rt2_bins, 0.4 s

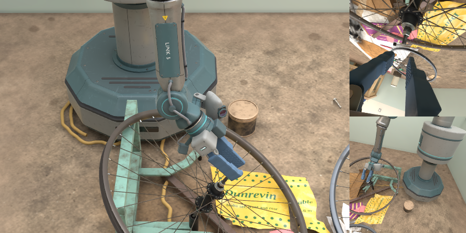R 573 292 276, 16 66 -74, -99 13 -10, 33. Camera 1488 171 1285, -73 -3 -68, -2 100 -2

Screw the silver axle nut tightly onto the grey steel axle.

0 131 113 125 115 135 143 171
